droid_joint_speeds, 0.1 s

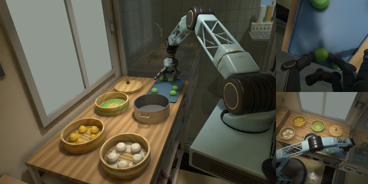R joints 49 62 7 61 -5 57 -79, 677 -621 36, 3 2 -100, 81 58 4, 41, tips 0 -36 176, 30 126 156, 0 28 179, -30 -25 119. Torso joints 486. Camera 11 672 654, 55 -70 -45, -81 -58 -8

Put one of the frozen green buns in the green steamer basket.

[-0.02, -0.28, 0.12, 0.18, -0.09, 0.13, -0.33, 0.83, 0.000, 0.000, 0.000, 0.000, 0.000, 0.000, 0.000, 0.000, 0.000, 0.000, 0.000, 0.000, 0.000]
